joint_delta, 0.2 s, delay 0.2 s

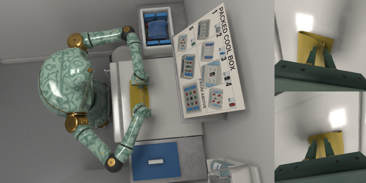R joints 134 47 -108 115 -107 99 -53, 507 -201 43, 6 0 -100, -100 3 -6, 24. L joints 113 12 -83 96 -128 120 131, 508 -3 41, 4 0 -100, 100 -3 4, 24. Torso joints 154. Base. Camera 470 -306 1277, 1 21 -98, 100 -5 0

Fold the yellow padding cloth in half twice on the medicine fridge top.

R504494501487505506489512 L509496499481505502484512
